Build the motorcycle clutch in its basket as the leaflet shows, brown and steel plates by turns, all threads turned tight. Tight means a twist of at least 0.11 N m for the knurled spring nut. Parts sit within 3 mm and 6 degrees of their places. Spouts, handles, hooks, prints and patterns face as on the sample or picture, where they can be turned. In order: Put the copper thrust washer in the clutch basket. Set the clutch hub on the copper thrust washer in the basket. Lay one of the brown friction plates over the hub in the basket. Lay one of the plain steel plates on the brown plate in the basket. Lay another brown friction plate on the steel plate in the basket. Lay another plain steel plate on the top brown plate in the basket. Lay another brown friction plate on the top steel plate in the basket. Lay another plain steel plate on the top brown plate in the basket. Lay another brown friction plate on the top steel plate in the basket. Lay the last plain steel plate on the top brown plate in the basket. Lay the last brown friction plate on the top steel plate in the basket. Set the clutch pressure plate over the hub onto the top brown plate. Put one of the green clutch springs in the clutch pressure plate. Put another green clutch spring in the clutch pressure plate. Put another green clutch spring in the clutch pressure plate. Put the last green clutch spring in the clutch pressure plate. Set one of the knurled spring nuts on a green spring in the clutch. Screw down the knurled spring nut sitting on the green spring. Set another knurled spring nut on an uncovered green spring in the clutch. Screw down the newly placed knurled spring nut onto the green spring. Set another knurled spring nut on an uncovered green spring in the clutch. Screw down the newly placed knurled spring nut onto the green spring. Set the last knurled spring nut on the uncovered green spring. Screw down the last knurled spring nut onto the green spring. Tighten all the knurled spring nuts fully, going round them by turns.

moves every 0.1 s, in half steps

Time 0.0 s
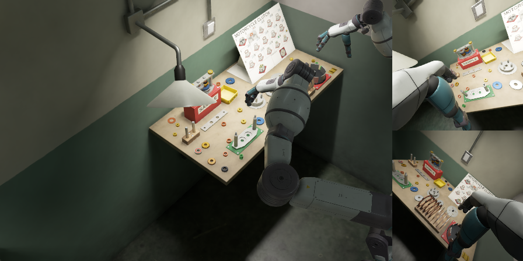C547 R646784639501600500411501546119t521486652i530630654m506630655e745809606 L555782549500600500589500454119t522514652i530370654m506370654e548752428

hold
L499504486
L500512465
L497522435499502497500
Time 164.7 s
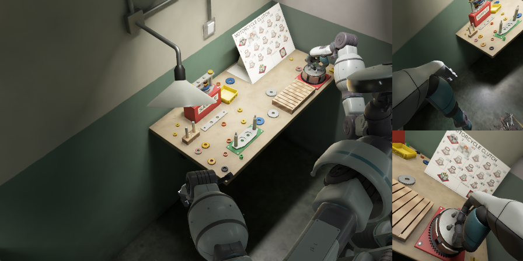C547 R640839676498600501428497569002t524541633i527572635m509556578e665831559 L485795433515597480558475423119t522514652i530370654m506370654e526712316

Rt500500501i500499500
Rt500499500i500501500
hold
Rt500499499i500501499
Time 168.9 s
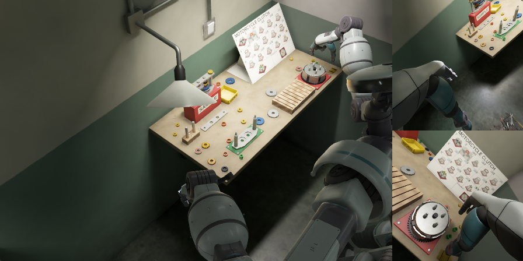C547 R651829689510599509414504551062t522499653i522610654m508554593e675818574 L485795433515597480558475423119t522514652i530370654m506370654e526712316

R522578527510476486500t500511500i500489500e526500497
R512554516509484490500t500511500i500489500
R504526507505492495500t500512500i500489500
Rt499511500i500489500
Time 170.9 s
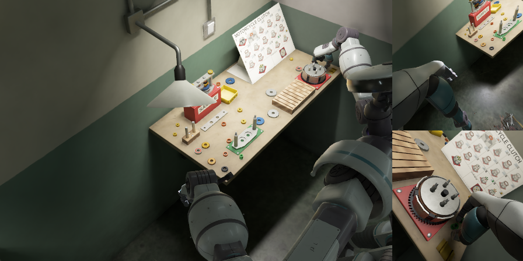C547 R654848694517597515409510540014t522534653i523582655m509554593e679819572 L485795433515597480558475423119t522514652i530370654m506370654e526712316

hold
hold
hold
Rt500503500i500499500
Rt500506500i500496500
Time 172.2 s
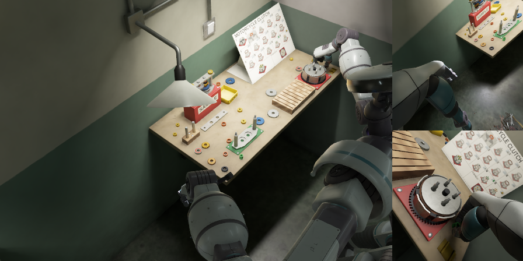C547 R654849694517597515409509540003t521542653i524575655m509554591e679820572 L485795433515597480558475423119t522514652i530370654m506370654e526712316

Rt501504499i501496499
Rt500503499i500497499m500500496
Rm500500496
Rt501503499m500500496
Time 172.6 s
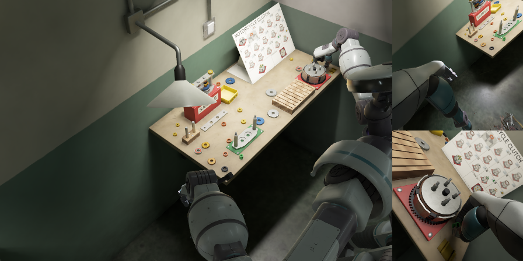C547 R654849694517597515409509540003t521541653i524576655m509554586e679820572 L485795433515597480558475423119t522514652i530370654m506370654e526712316

Rm500501497
R500498500
R500486500
R498468499
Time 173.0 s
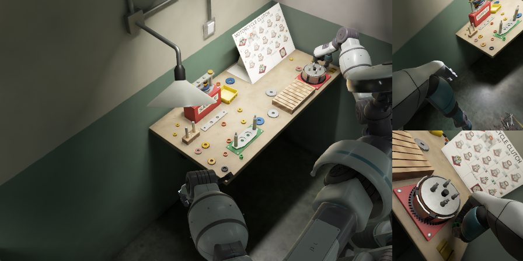C547 R654846694517597515409509540004t521541653i524576655m509555584e679819572 L485795433515597480558475423119t522514652i530370654m506370654e526712316

R491444493
R483426487e489492511
R474412480e484490512
R466412474t501505499i501496499m500500499e482490512
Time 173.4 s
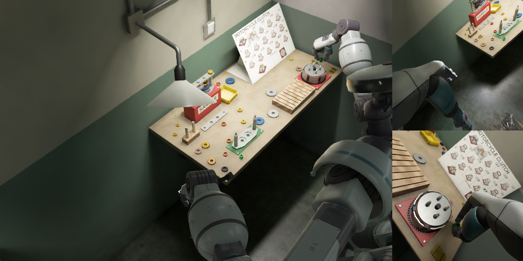C547 R650830690517597516409509540004t521541653i524576655m509555584e677818574 L485795433515597480558475423119t522514652i530370654m506370654e526713316

R453438466498498499500t501506499i501495499m500500498e479500500
R445474458t501507498i501494498m500500497e477516487
R452496464t501507498i501493498m500500497e478520483
R467502476t501508498i501492498m500501497
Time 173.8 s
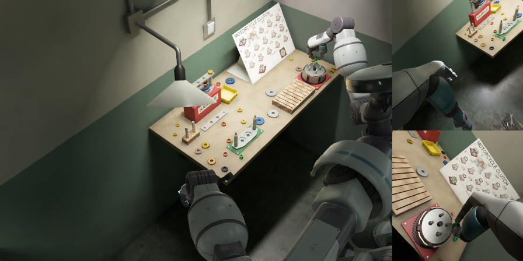C547 R640824683517597515409510539003t522542653i524575654m509555581e673820572 L485795433515597480558475423119t522514652i530370654m506370654e526713316

R485502487t501506498i501493498
Rt501503499i500496499m500500499
R500502500t501502499i500497499m500499502
Rm500499503
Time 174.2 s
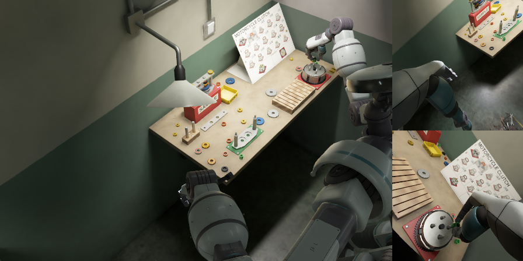C547 R639825682517597515409510539004t522541653i524576655m509555580e672821572 L485795433515597480558475423119t522514652i530370654m506370654e526713316

hold
Rm500500502
hold
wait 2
R502506499504498507500
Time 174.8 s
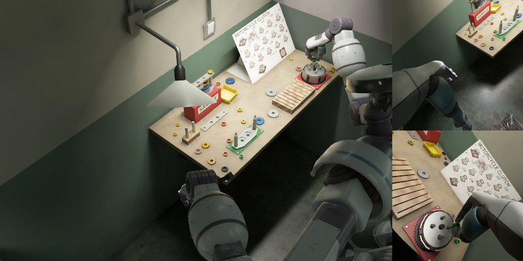C547 R639825682517597515409510539004t522541653i524576655m509555583e672821572 L485795433515597480558475423119t522514652i530370654m506370654e526713316

R505514497506498514500
R504520499m500500501
R502520501t501503500
R500520500
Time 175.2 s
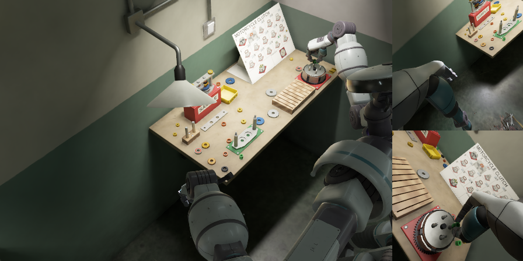C547 R639828682510598518408503539004t522541653i524576654m509555583e672824568 L485795433515597480558475423119t522514652i530370654m506370654e526713316

R500522500
R500522500
R500520500
R500512500
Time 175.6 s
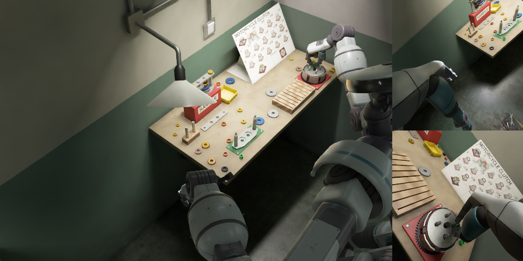C547 R639833681511598518408503539004t522541653i524576654m509555584e673825567 L485795433515597480558475423119t522514652i530370654m506370654e526713316

hold
hold
hold
Rt500502500i500498500
Rt500501500i500499500
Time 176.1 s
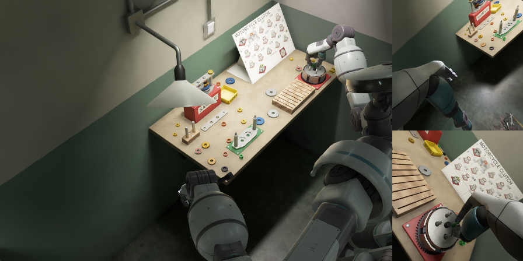C547 R639833681511598518408503539004t522541653i524576655m509555584e673825566 L485795433515597480558475423119t522514652i530370654m506370654e526713316

Rt500499500i500501500
hold
Rt500498500i500501500
Ri500502500
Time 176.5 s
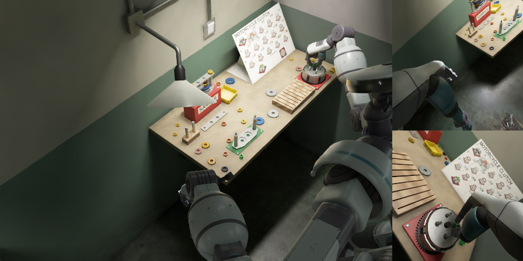C547 R639833682511598518408503539006t522540653i524577655m509555584e673825566 L485795433515597480558475423119t522514652i530370654m506370654e526713316

hold
Rt500498500m500500501
Rm500500503
hold
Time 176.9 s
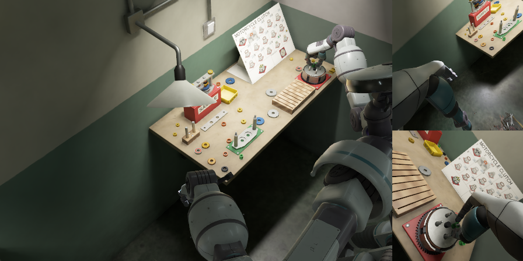C547 R639833681511598518408503539009t521538653i524579655m509555585e673825566 L485795433515597480558475423119t522514652i530370654m506370654e526713316

Rm500500503
Rm500500503
hold
Rm500500503
Rm500500503
R500488500
R500466500m500500502
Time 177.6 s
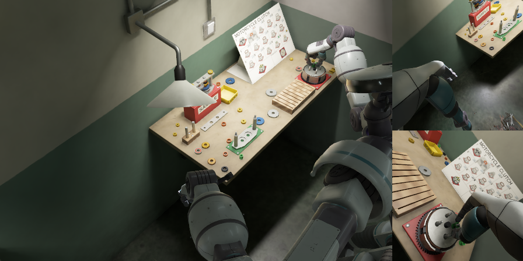C547 R639832681511598518408503539009t521537653i524579655m509555591e673825567 L485795433515597480558475423119t522514652i530370654m506370654e526713316

R500452500m500500502
R500452500e491484516
R500466500
hold
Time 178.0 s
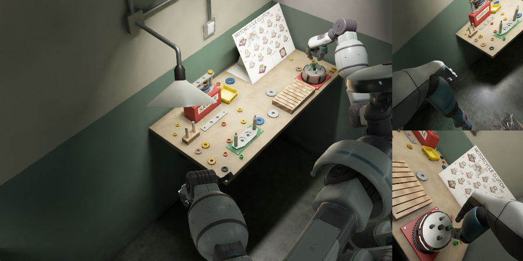C547 R639823681510598518408503539009t521537653i524579655m509555593e672822570 L485795433515597480558475423119t522514652i530370654m506370654e526712316

hold
hold
hold
B504500500
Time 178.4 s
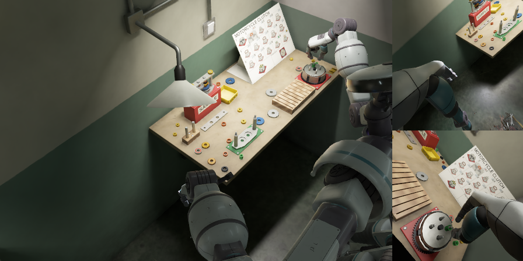C547 R639823682511598518408503539009t521537653i524579655m509555593e672822570 L485795433515597480558475423119t522514652i530370654m506370654e526712316

B516501500
B532502501
R492506506 B545502501
B553502501
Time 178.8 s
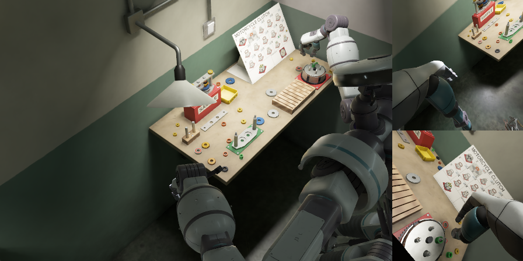C547 R628822691510598518408503538009t521537653i524579655m509555593e663822578 L474795442515597480558475423119t522514652i530370654m506370654e518712324

B554502501
B547502501
B534502500
B517501500
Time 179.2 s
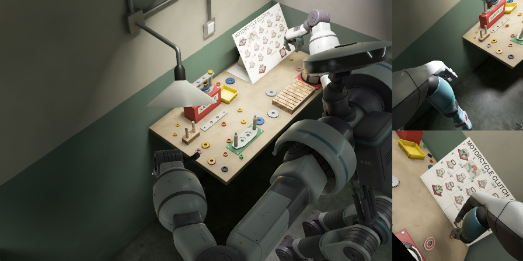C547 R612824704511598517408504538009t521537653i524579655m509555593e647822591 L459796455515597479558474423119t522514652i530370654m506370654e502713337

hold
hold
hold
hold
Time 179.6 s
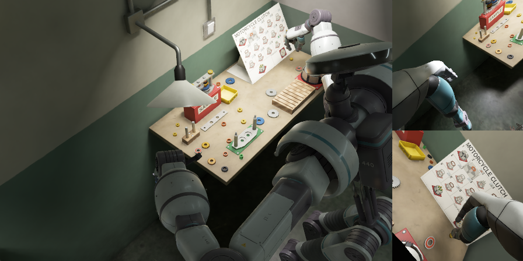C547 R614822702510598518408503538009t521537653i524579655m509555593e646822592 L461795453515597480559475423119t522514652i530370654m506370654e502712337

hold
hold
hold
hold
